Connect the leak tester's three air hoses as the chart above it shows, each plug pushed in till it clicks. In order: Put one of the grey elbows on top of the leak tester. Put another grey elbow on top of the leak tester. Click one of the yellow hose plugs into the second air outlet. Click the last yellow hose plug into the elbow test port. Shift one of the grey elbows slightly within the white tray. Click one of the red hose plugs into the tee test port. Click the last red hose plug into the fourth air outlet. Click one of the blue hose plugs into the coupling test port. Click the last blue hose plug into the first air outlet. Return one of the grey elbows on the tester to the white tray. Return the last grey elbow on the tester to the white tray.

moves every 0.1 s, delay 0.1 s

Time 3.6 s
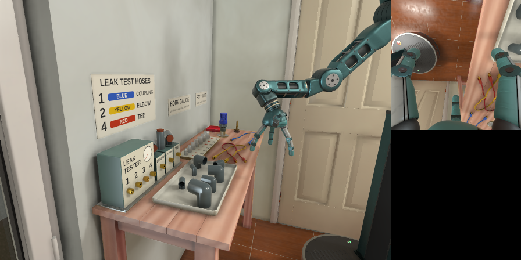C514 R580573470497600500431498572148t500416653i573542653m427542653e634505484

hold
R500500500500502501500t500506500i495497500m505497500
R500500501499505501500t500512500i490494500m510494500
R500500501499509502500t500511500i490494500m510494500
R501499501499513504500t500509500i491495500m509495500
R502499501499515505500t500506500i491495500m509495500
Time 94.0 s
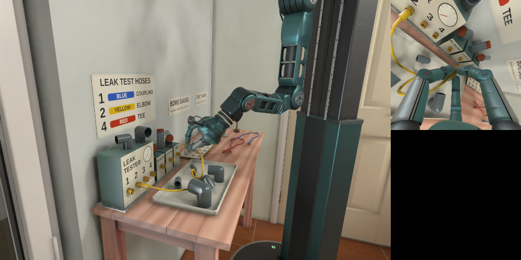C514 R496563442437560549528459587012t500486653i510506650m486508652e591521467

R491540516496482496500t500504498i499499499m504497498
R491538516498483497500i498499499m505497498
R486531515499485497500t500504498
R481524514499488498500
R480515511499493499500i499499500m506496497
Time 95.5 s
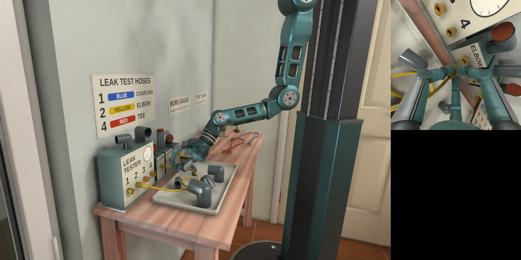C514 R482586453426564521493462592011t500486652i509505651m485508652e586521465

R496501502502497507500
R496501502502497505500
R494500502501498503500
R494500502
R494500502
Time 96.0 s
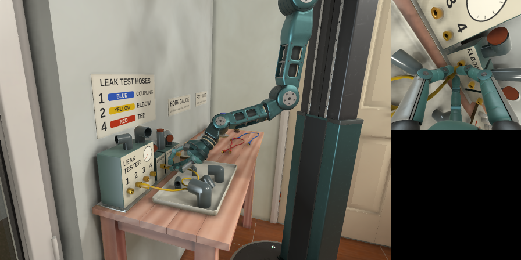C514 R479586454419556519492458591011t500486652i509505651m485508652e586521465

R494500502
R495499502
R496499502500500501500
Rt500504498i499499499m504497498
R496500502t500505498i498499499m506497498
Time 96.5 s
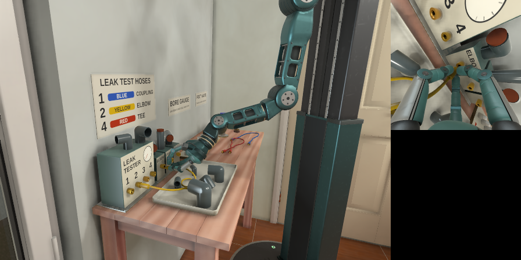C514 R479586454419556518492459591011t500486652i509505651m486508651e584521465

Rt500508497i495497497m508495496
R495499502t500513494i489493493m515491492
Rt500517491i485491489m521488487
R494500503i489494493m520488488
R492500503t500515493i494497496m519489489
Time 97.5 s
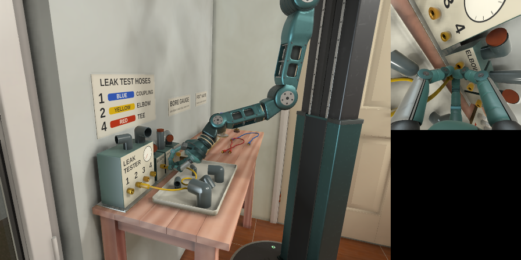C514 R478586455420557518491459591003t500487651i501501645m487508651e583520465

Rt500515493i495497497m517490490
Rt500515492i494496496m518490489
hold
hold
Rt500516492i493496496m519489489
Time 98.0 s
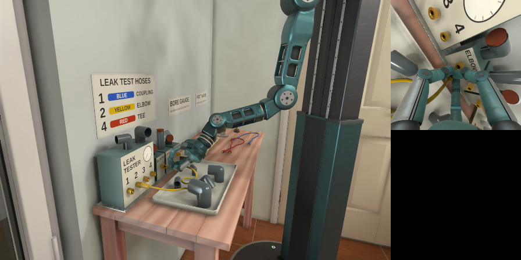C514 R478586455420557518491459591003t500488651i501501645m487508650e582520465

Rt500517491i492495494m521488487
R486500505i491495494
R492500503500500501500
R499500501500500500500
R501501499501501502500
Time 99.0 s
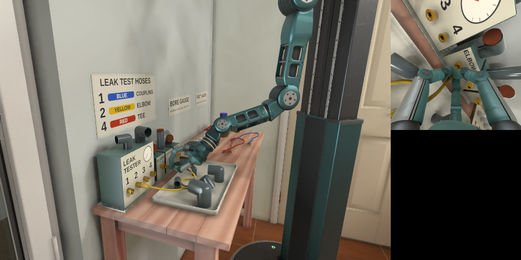C514 R479585454416549523499456590002t500488652i501501646m487508651e586521465

Rt500510495i501500500m512493494
Rt500509495m511494494
Rt500509496m511494495
Rt500506497i503502502m508495496
Rt500505498i505503503m506496497
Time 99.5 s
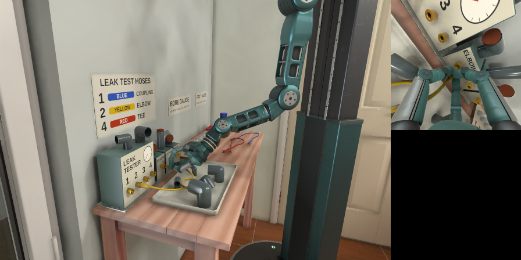C514 R479585454416549523499456590004t500487652i502501646m486508652e586521465

hold
hold
R498500501
R495501503
R494501503501500501500
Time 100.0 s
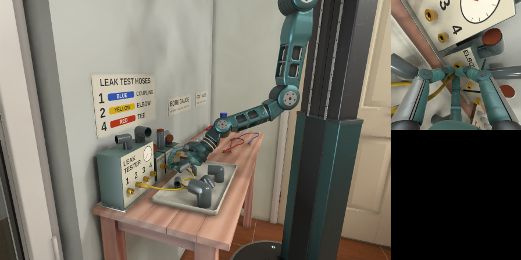C514 R478585454416549523499457590008t500487652i507504649m486508652e586521465

R492500503t500507497i499499500m507496497
R489500505501500502500t500508496i497498498m509495495
R487500506501501503500t500510495i495497497m511493494
R485500506501501503500t500511495i494497497m513493494
R483499507501500503500t500514493i492496495m516491491
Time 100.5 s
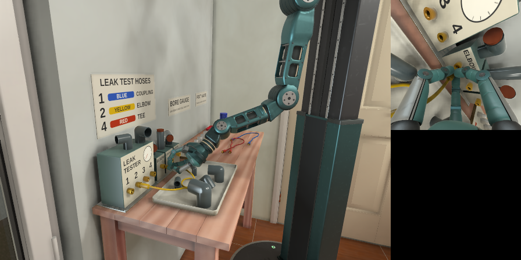C514 R478586455415547523500455590004t500487651i503502647m487508650e584521465

R483499507t500517491i490494492m520489488
Ri491495494
Ri492495494
Ri491495493m521488487
hold
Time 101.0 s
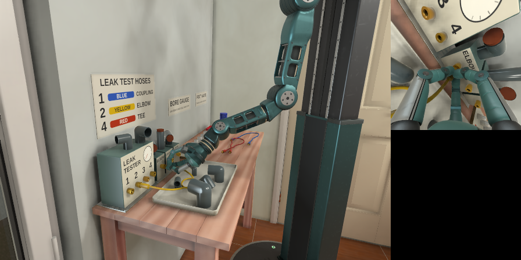C514 R476586455414546523500455589003t500488651i502501646m487508650e583520465

R486498505
R485497505
R484496505
R482496506
hold
Rt500518490i490494493
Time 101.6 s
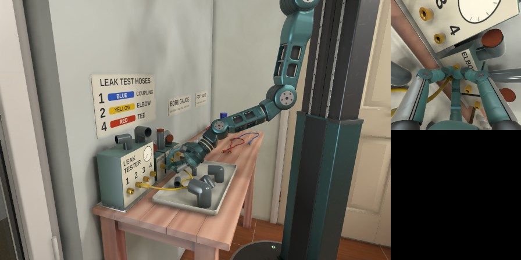C514 R475586456415547523499455589002t500488651i501501645m487508650e582520465

Rm522487486
hold
R485498506
R484498507
R482498507
hold
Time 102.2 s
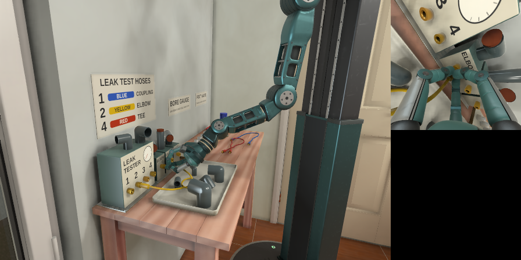C514 R475586456415547523499455589002t500488651i501501645m487508650e581520465

hold
R490499504
R496500502t500514493i492496495m517490490
R498501502t500505498i497498498m506496497
R498500502t500499500i500500499m499500500
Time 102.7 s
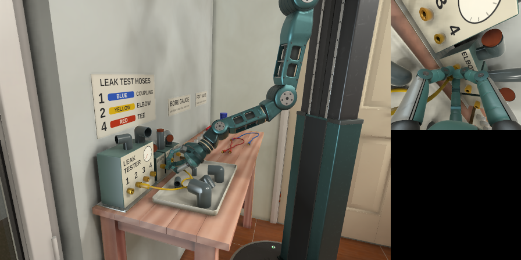C514 R476586456414546523500455589003t500488651i501501646m487508650e582520465

R498500501t500499500i501501500
R499500501t500499500i502501500m499501500
R500500500t500498499i503502500m498501500
R501500500t500494500i508505502m495503500
R502500500t500490501i513508505m491505501
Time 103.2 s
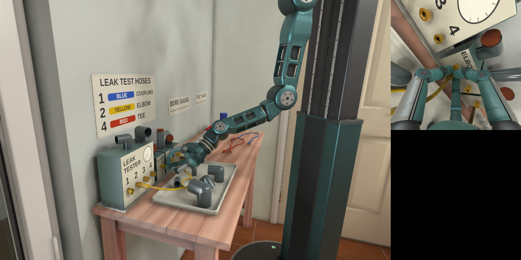C514 R476586456414545524501455589009t500484651i503502645m484509651e583521465

Ri514508505m494504501
Ri511506504m497502501
Rt500499500i507504503m501500501
R500499500t500497500i507504502m498501501
R503492499t500491500i510506501m493504500
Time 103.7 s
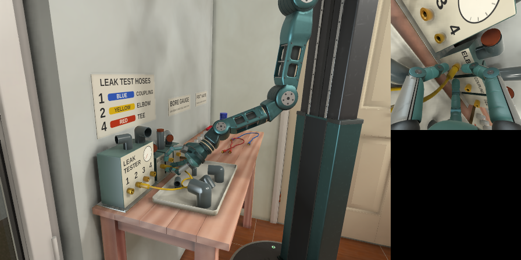C514 R476586455414545524501455589032t500475652i520511652m478513652e584521465

R507484498499500500500t500489500i511506500m491505500
R511481496495501498500
R513484495490501495500
R512491495487502492500
R510497496485503491500
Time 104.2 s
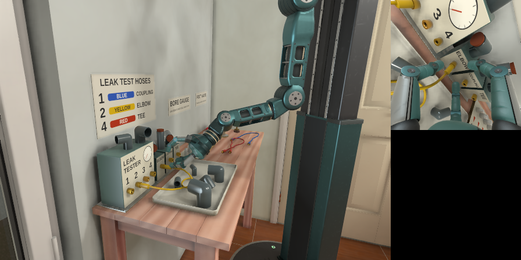C514 R482578453417552520500464593055t500464652i531518652m469518652e591521466

R509500496485504490500
R509501496486504490500
R510501495486505489500
R511500495486506489500
R510500495487506488500
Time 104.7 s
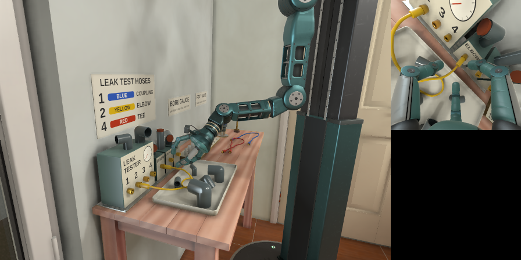C514 R487579451431571509504491600056t500464652i531518652m469518652e592521466

R510501494489506487500
R509501494490507487500
R510502494490508487500
R511502495491509487500
R511501494492509486500
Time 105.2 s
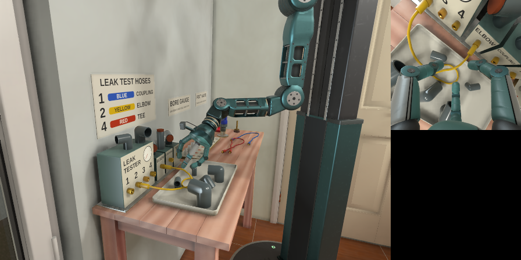C514 R494580447451587501518509598056t500464652i531518652m469518652e591521465

R511501494493510486500
R510501494494510486500
R511502493496510485500
R511502493497511485500
R511502493498511485500
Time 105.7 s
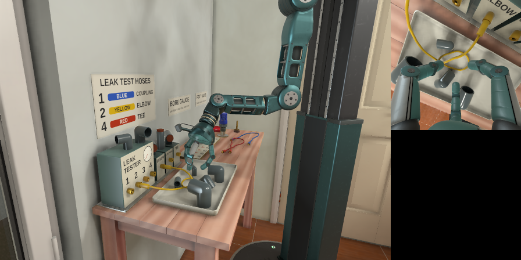C514 R501581444476597498539512591056t500464652i531518652m469518652e587521465

R512501492499511485500
R512501492500511485500
R511501493502511486500
R511502493503511487500
R510501493503510488500
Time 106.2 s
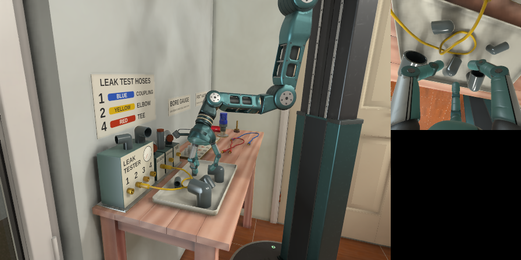C514 R508582440503600501559498581056t500464652i531518652m469518652e582520464

R507501495503508491500
R505501497503505494500
R503500498
R501500499500501499500
hold
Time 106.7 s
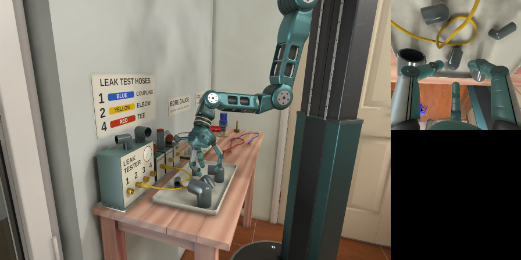C514 R511582438515599504566487574056t500464652i531518652m469518652e578520463

hold
R500501501498500501500
R501502501495500503500
R502504501494500507500
R502506501496500510500
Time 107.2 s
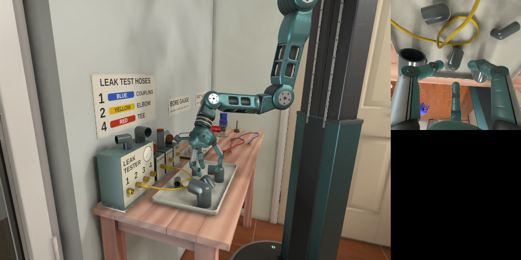C514 R511583438512599499567492574056t500464652i531518652m469518652e580520464

R502507501503500508500
R501508500509500504500
R499508499507500496500
R498508499503500490500
R498508500499500491500
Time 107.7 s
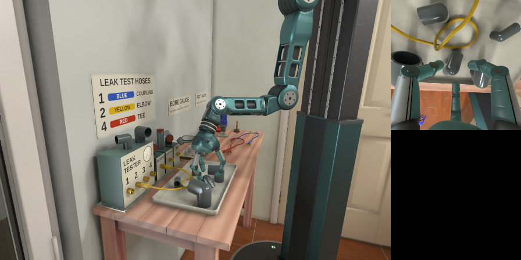C514 R512587438508600506567490574056t500464652i531518652m469518652e584521464

R500510501498501494500
R501513501
R501513501499500500500
R501508500
R500502500500500500500
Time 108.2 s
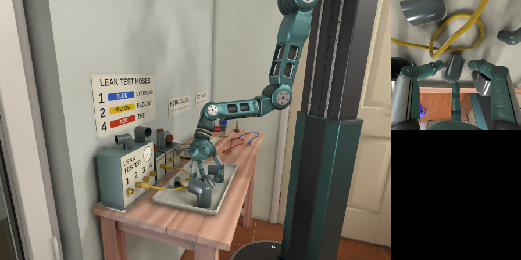C514 R512593439515599504566487574056t500464652i531518652m469518652e578520463

R500500500
Rt500502500i499499500m502499500
Rt500508500i494496500m507496500
Rt500502500i499499500m501499500
Rt500508498i490494497m510494497
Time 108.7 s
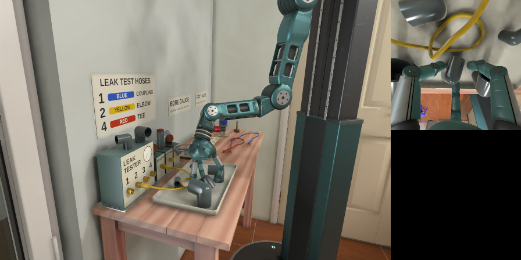C514 R512593439515599504566487574048t500468652i528516652m472516652e578520463

Rt500502500i499500500m502499500
Rt500504501i498499501m503498501
Rt500498501i499499502m497501501
hold
Rt500507498i494497498m507496498
Rt500519493i482489490m521488490
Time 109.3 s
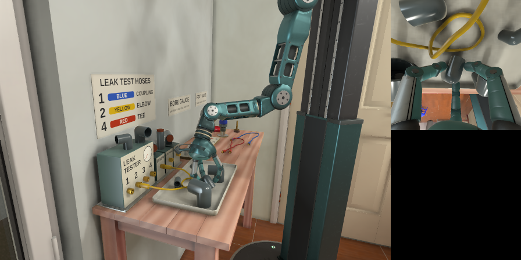C514 R512593439515599504566487574042t500469653i524514653m474515652e578520463

Rt500527488i472484482m531482482
hold
Rt500524489i478487487m526485485
Rt500524489i482489490m522487487
Rt500524490i484490492m520488488
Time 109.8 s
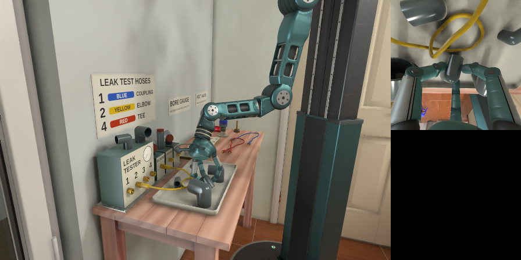C514 R512593439515599504566487574033t500470653i519511650m479512651e578520463

Rt500523490i485491492m519488489
Rt500523491i486491493m519488490
R500501500t500522491i487491493m518488490
R500495500i488491494m517488490
R500487500i488491494m517488490
R500481500499499503500t500516494i495494497m510491494
R501480501497498507500i496494498m509491495
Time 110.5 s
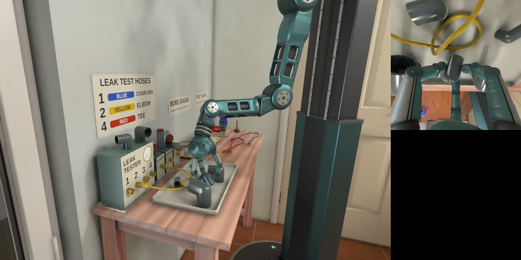C514 R512589439515599504566487574033t500470653i519511650m479512651e578520463

R503487502496496511500i497494498m509491495
R504495502497495515500t500518493i494492497m511489494
R505500502499495517500t500520492i492491495m513488492
R505500502502495517500t500521491i491490494m515487491
R505500501505495517500t500520492i491490495m515486491
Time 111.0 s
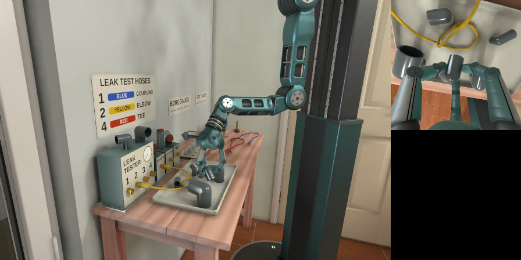C514 R513585440489599500561506579034t500470652i519511650m479512651e592521466

R504500501507495516500i492490495m515486491
R504500501509496515500i492489495m515486491
R505501501511496514500i492489495m514486491
R505501501513497512500i492489495m514486491
R504501500514498510500i492489495m514486491
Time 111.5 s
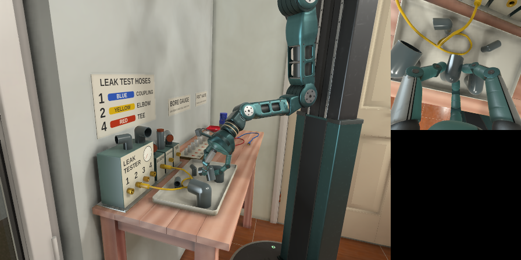C514 R515585441461591514551509585034t500470652i519511650m479512651e605519471

R503501499515498509500i493489495m514485491
R503501499516498508500i493489495m514485491
R500505501514499506500i493489495m514485491
R498511502511500503500t500518493i497491497m510487493
R497515503506500501500t500515494i500493499m507489495
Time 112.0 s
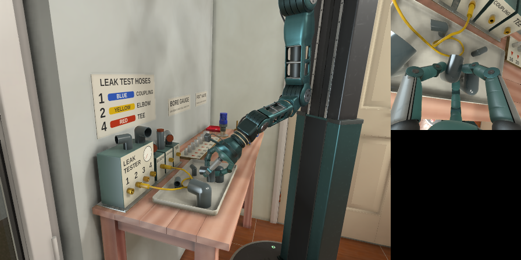C514 R515586441448578536548492587034t500470652i519511650m479512651e603519476

R496516503502500501500i500493499m507489495
R497513502t500518493i499493499m507488495
R499508501t500519492i497492498m509487494
R501504501t500521491i495490496m511485492
Ri494489496m512485492
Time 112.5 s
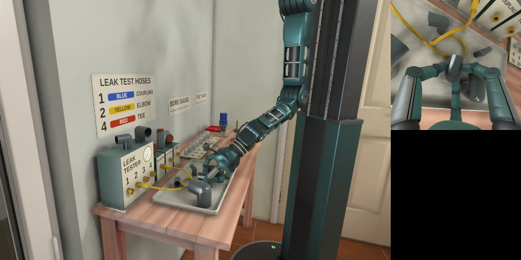C514 R514592442447576538549490587034t500471652i520511651m479512651e599520474

Rt500521491i491488494m515483490
Rt500522491i491487494m515483490
Rt500517494i493492496m512489493
Rt500506498i498497499m504495498
Rt500499500i501500500m499500500
Rt500499500i501501500m499501500
Rt500499500i502501500m498501500
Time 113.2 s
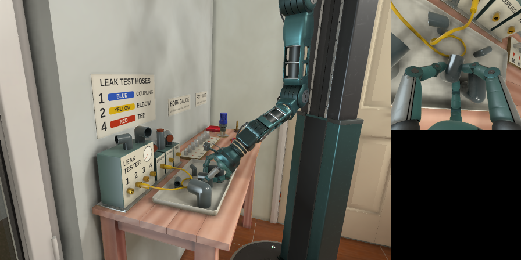C514 R514592442447576538549490587036t500469653i520511651m478513651e599520474

R500502501t500499499i503502500m497501500
Rt500495500i508505501m493504501
Rt500493500i511506502m492504501
Rt500496500i508505501
Rt500500501i504502501
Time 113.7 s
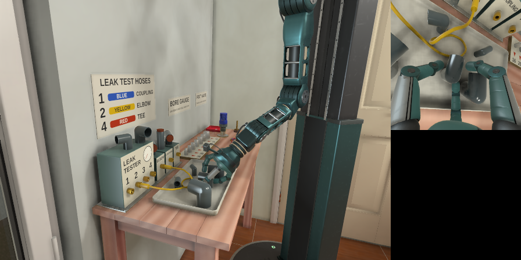C514 R514593442447576538549490587053t500462652i529517652m471517652e599520474

Rt500502500m498501500
hold
hold
R502491498501499499500
R505480497501498499500
R506472495502495499500
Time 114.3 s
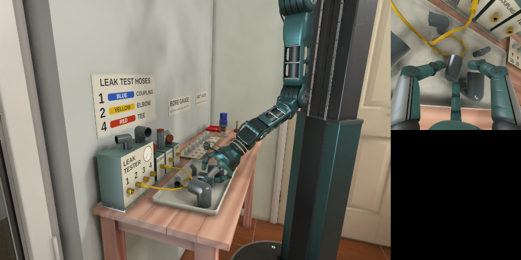C514 R514590442448576538548489587055t500464652i531518652m469518652e600520474

R505468494503491498500
R502477495503487498500
R497490497503484499500t500503500i498499500m502499500
R495496497503482499500t500508500i493496500m507496500
R494497497502481500500t500512500i490494500m510494500
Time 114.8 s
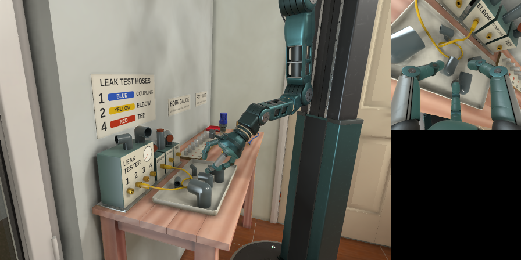C514 R515579439442576530527483595053t500466652i530517652m470518652e605518478

R494497497502481500500t500503499i496497499m504498499
R495497497503481500500t500512495i484491493m516491493
R495497497503481500500t500503500i497498500m503498500
R495497497502481501500t500507498i491495497m509495497
R496497497502481502500t500496502i505503503m495503503
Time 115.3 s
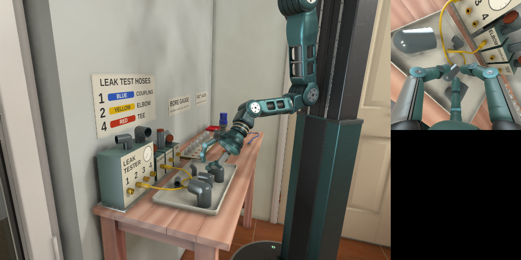C514 R512578437435575511492479597024t500479651i517510650m483510650e608518474

R496497498503481502500t500502500i497498499m503498499
R497497500503481503500t500510496i488493494m512493494
R498498501502481504500t500499501i500500501m500500501
R498498501502482504500t500494503i507504504m493504504
R498498501502482504500
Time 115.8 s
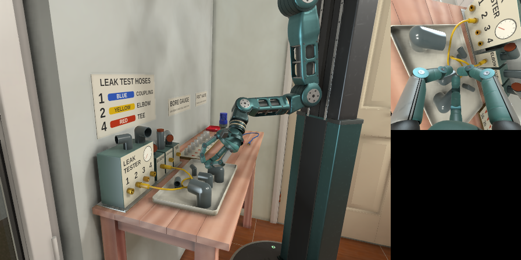C514 R511576436430571490460474588015t500481650i512507649m487507649e608519469

R499498502501482505500
R500499503501482505500
R500499504501482506500i501501500
R500499504500483506500
R500498504499483506500
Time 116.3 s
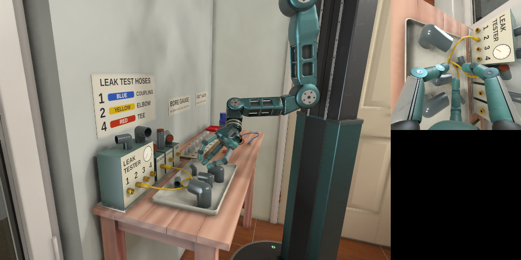C514 R511575437431564467436467569030t500476653i520512653m480512653e604519465

R500498504499482506500
R500499504499482506500
R500499504499483506500
R500499504499484505500
R500499503499485505500
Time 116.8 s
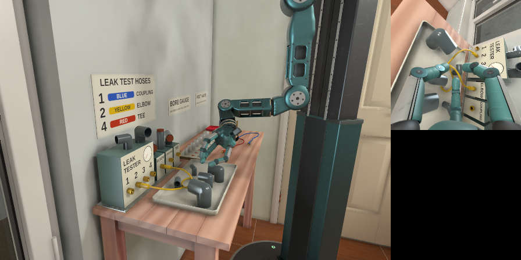C514 R511574438439556443421460546031t500476653i520512653m480512653e596520464

R499499502499488504500
R500499502499492502500
hold
R500500500500499500500
R500500500
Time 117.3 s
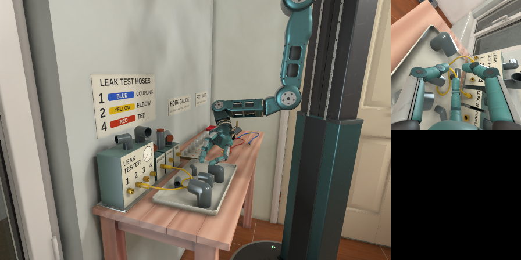C514 R511573439446552433416457534031t500476653i520512653m480512653e589521465

hold
hold
B500500497
B500500490
B500500481
B500500472
